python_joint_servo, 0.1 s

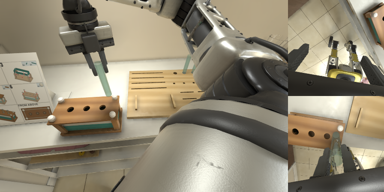R joints 102 50 -81 112 -76 104 87, 388 -194 1121, -1 0 -100, -38 -92 1, 22. L joints 145 39 -112 100 133 -99 56, 365 171 1254, 0 0 -100, 0 -100 0, 110. Torso joints 458. Base. Head -49 48. Camera 91 -60 1329, 44 -51 -74, -76 -65 0
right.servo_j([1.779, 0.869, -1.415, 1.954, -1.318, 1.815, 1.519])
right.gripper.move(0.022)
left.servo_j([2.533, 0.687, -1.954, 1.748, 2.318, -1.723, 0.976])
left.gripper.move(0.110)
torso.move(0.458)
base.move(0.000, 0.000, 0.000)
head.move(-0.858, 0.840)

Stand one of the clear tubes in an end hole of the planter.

right.servo_j([1.760, 0.768, -1.425, 1.935, -1.336, 1.779, 1.592])
right.gripper.move(0.000)
left.servo_j([2.533, 0.685, -1.954, 1.748, 2.319, -1.723, 0.977])
